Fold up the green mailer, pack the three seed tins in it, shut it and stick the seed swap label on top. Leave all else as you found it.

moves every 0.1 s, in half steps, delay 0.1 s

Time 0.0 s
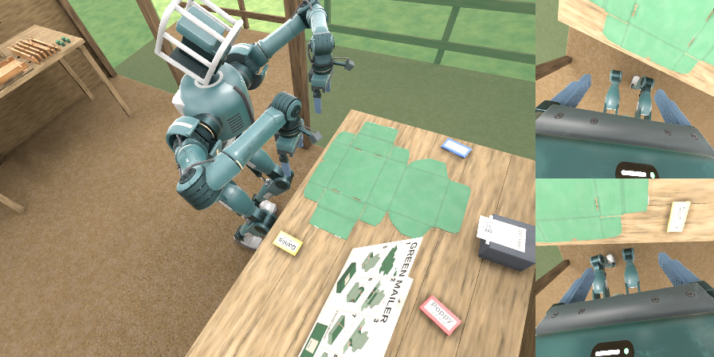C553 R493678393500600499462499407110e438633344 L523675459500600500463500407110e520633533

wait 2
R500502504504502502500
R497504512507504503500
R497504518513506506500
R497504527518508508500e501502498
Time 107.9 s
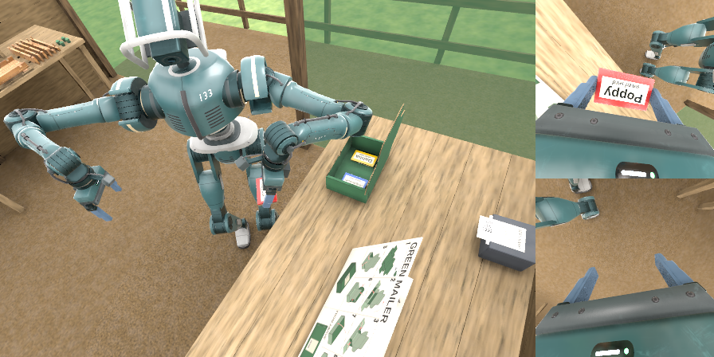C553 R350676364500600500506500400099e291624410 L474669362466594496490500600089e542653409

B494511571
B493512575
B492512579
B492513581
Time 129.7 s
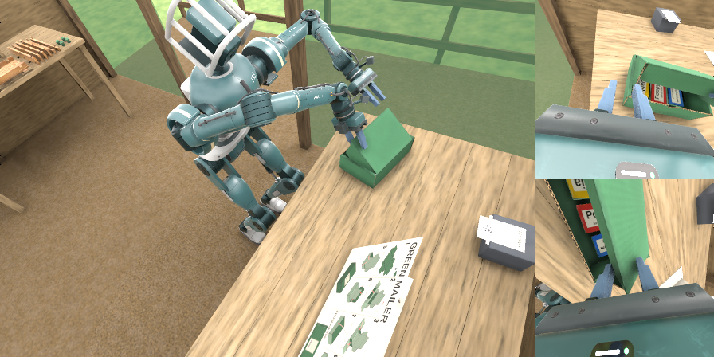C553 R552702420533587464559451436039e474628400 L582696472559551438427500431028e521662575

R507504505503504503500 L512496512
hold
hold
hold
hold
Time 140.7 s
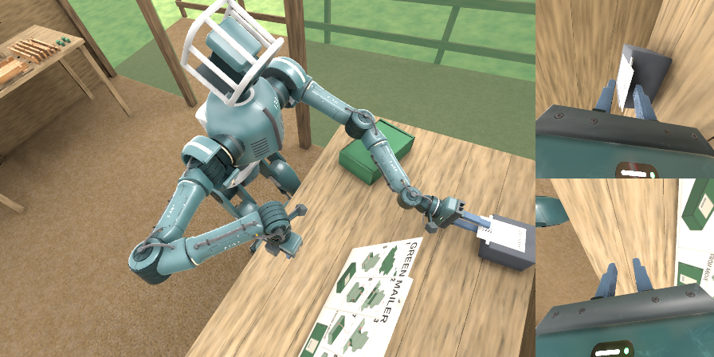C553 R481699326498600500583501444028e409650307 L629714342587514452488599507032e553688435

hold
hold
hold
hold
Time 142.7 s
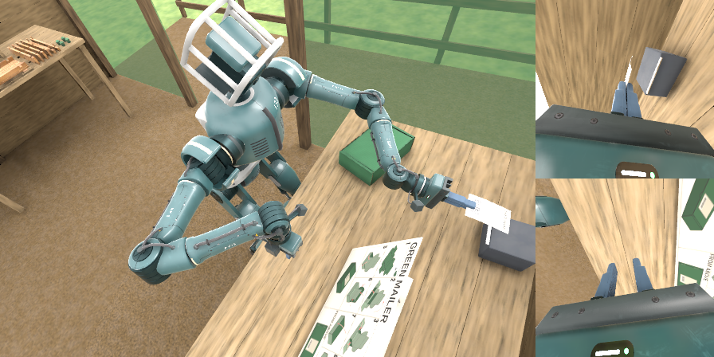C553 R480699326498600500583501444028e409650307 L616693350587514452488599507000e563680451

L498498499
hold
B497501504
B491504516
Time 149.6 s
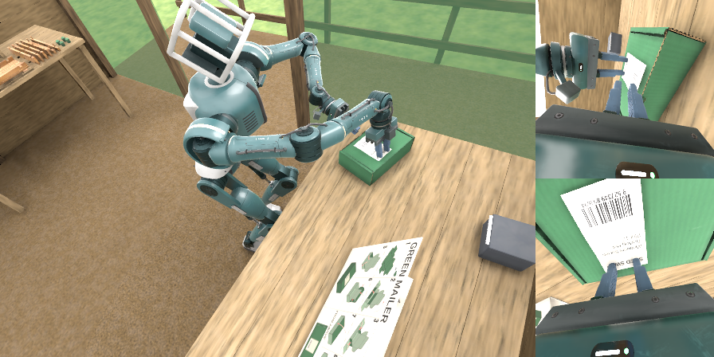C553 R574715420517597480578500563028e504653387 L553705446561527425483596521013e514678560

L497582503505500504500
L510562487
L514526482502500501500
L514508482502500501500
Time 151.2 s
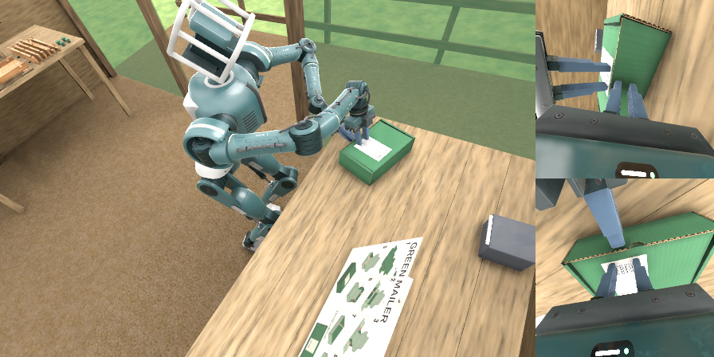C553 R559716438517596479578500563028e505650391 L553720445560531426481595524013e513686559

hold
R497500501502500501532 L500498504502500501537
R497464492 L494478530505500504500
R493424480 L489454556509500508500
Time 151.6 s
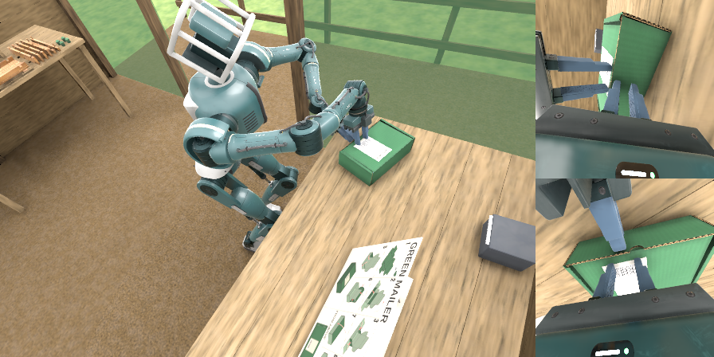C553 R558715438516597479577501563037e505650391 L553719446560532426480595525021e513685559

R475408467e481444459 L492438558516500513500e485406544
R459416458 L502430545523500518500
R453424452 L508426536524500519500
R453426452 L506428535524500519500
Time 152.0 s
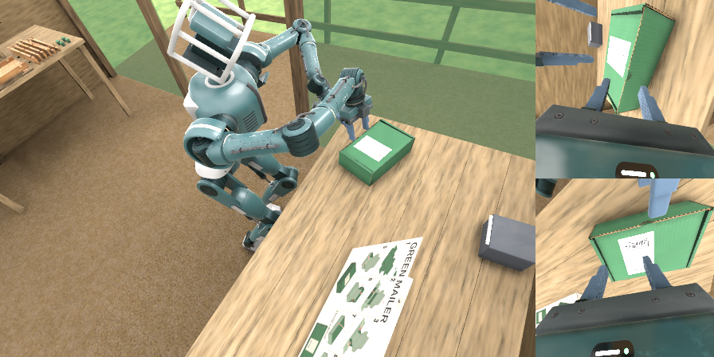C553 R552697431517597480578500563060e501640382 L552705457556547432471588536050e510667567

R466448468 L502450525518502514500
R487478486 L500478511508502508500
R499498497
hold
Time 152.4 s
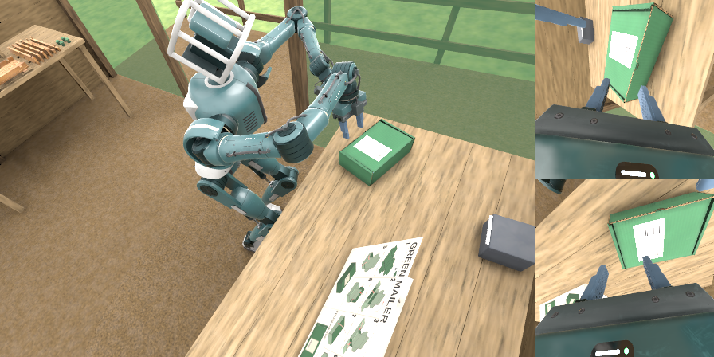C553 R546688425516597480578500563060e496635374 L553696462551557436464582544050e508655569

hold
hold
hold
hold
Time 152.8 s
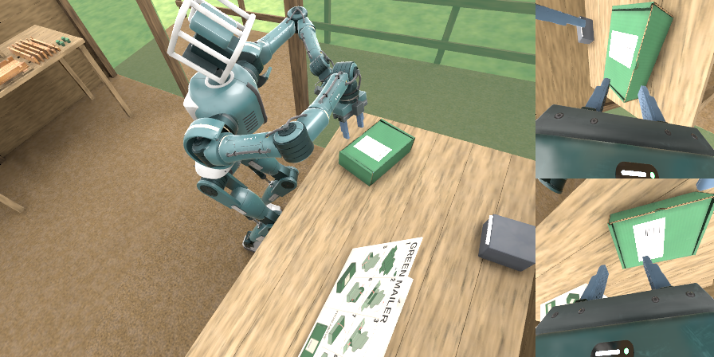C553 R546688425516597480578500563060e496635374 L553696462552557436464582544050e508655569

hold
hold
hold
hold
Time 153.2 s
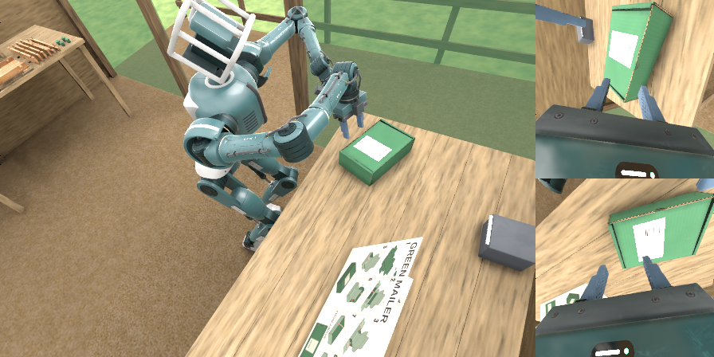C553 R546688425516597480578500563060e496635374 L553696462552557436464582544050e508655569

done
